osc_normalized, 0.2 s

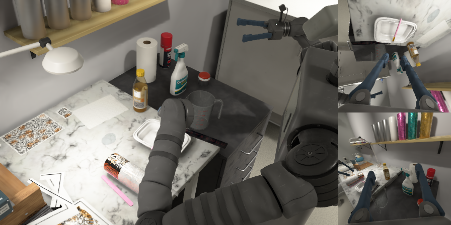R 334 -575 404, 93 37 -7, 37 -93 5, 124. L 459 -64 260, 26 -64 -72, 94 1 33, 36. Camera 201 778 1047, 23 -72 -65, -93 -35 6

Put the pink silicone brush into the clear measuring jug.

[0.000, 0.000, 0.000, 0.000, 0.000, 0.000, -1.00, 0.085, -0.002, -0.270, 0.176, -0.049, -0.017, 0.41]
